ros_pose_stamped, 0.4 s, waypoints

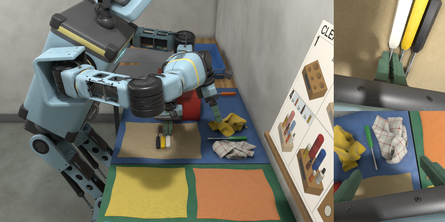R 558 -126 175, 35 4 -94, 15 -99 1, 110. L 369 -55 19, -1 0 -100, -99 -14 1, 5. Base. Camera 529 -1213 769, -12 87 -48, 99 14 0
right_pose: {position: {x: 0.5585, y: -0.1259, z: 0.1750}, orientation: {x: -0.981, y: -0.076, z: -0.179, w: 0.007}}
right_gripper: {position: 0.1100}
left_pose: {position: {x: 0.3688, y: -0.0546, z: 0.0188}, orientation: {x: 0.754, y: -0.657, z: -0.003, w: 0.004}}
left_gripper: {position: 0.0048}
base: {forward: 0.0000, left: 0.0000, turn_left: 0.000}

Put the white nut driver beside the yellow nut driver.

right_pose: {position: {x: 0.5583, y: -0.1264, z: 0.1748}, orientation: {x: -0.981, y: -0.076, z: -0.177, w: 0.008}}
left_pose: {position: {x: 0.3689, y: -0.0546, z: 0.0191}, orientation: {x: 0.754, y: -0.657, z: -0.002, w: 0.004}}
left_gripper: {position: 0.0198}
base: {forward: 0.0001, left: 0.0002, turn_left: 0.000}
